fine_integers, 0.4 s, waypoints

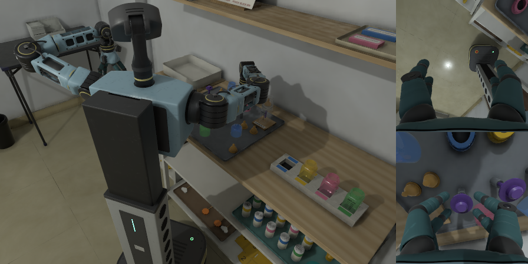R 613 -244 87, 1 0 -100, 73 69 0, 41, tips 19 -29 131, 19 28 131, -19 29 131, -19 -29 131. L 329 342 289, 0 0 -100, 0 -100 0, 112, tips 19 66 131, 19 -66 131, -19 -66 131, -19 66 131. Base. Camera -639 -441 893, 73 27 -62, 34 -94 0
61253,-24389,8697,12413,28795,-3,4146,1852,-2923,13109,1857,2843,13073,-1857,2881,13103,-1857,-2910,13132,32948,34186,28907,31401,-6,-33,11170,1856,6607,13105,1857,-6612,13102,-1857,-6611,13102,-1857,6609,13104,0,0,0

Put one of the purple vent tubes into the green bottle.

61271,-24407,8703,12414,28792,-4,3044,1852,-2212,13111,1857,2307,13074,-1857,2206,13104,-1857,-2125,13133,32949,34186,28906,31406,-6,-18,11170,1856,6607,13105,1857,-6612,13102,-1857,-6611,13102,-1857,6609,13104,1,9,4
